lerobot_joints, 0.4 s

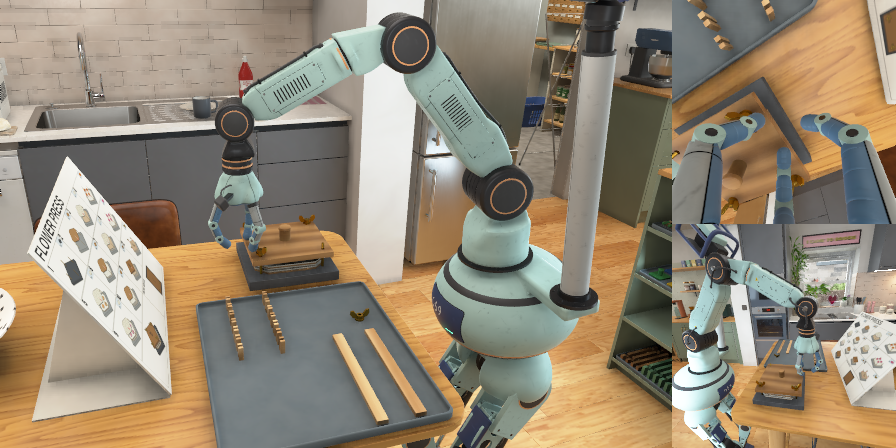R joints 7 25 88 1 60 50, 522 -65 1038, -1 1 -100, 52 -85 -1, 46, tips 0 -33 148, 26 15 147, -26 15 147. Torso joints 287. Base. Camera 654 996 1545, -28 -87 -40, -96 29 2
{"j1.pos": 7.4, "j2.pos": 25.1, "j3.pos": 87.9, "j4.pos": 1.5, "j5.pos": 60.4, "j6.pos": 50.5, "grip.pos": 32, "thumb_x.pos": 0.0, "thumb_y.pos": -33.2, "thumb_z.pos": 147.7, "index_x.pos": 26.0, "index_y.pos": 15.2, "index_z.pos": 146.7, "middle_x.pos": -25.6, "middle_y.pos": 14.7, "middle_z.pos": 146.5, "t1.pos": 287.1, "forward.pos": 0.0, "left.pos": 0.0, "turn_left.pos": 0.0}

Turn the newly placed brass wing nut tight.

{"j1.pos": 7.1, "j2.pos": 20.2, "j3.pos": 96.1, "j4.pos": 1.3, "j5.pos": 56.9, "j6.pos": 50.7, "grip.pos": 30, "thumb_x.pos": 0.0, "thumb_y.pos": -28.2, "thumb_z.pos": 145.7, "index_x.pos": 25.9, "index_y.pos": 15.1, "index_z.pos": 146.7, "middle_x.pos": -25.9, "middle_y.pos": 15.6, "middle_z.pos": 146.5, "t1.pos": 287.1, "forward.pos": 0.1, "left.pos": -0.1, "turn_left.pos": 0.0}
